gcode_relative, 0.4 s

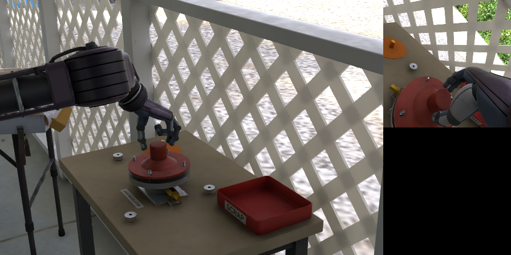R 507 -256 121, 0 -1 -100, 93 -36 0, 49, tips 12 8 105, 20 70 105, 5 70 106, -8 34 55, -18 33 50. Base. Camera -300 -1114 613, 68 64 -36, 67 -74 -3

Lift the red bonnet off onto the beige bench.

G91 G1 X0.3 Y0.0 Z-6.8 A0.0 B0.0 C0.0 S49.7
